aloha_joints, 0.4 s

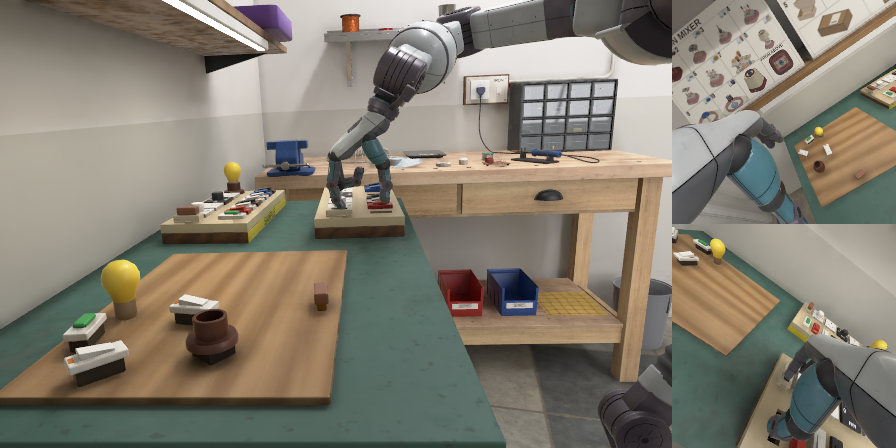R joints 116 58 -110 126 53 -67 77, 605 -192 77, -15 -1 -99, 99 3 -15, 44, tips 22 14 153, 21 103 155, 9 54 93. L joints 87 62 -28 123 70 -105 44, 610 330 411, 0 0 -100, -100 0 0, 119, tips 22 14 152, 30 -130 154, 6 -130 154. Torso joints 481. Base. Camera 586 748 261, 8 -97 -24, -100 -7 -4
[1.518, 1.075, -0.483, 2.151, 1.221, -1.837, 0.765, 1.00, 0.022, 0.014, 0.152, 0.030, -0.130, 0.154, 0.006, -0.130, 0.154, 2.031, 1.014, -1.918, 2.207, 0.922, -1.167, 1.340, 0.37, 0.022, 0.014, 0.153, 0.021, 0.103, 0.155, 0.009, 0.054, 0.093, 0.481, 0.000, 0.000, 0.000]

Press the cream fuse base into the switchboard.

[1.517, 1.076, -0.482, 2.147, 1.222, -1.835, 0.762, 1.00, 0.022, 0.014, 0.152, 0.030, -0.130, 0.154, 0.006, -0.130, 0.154, 2.068, 0.907, -1.899, 2.166, 0.981, -1.218, 1.401, 0.36, 0.022, 0.014, 0.153, 0.022, 0.101, 0.155, 0.009, 0.055, 0.093, 0.480, 0.000, 0.000, 0.000]
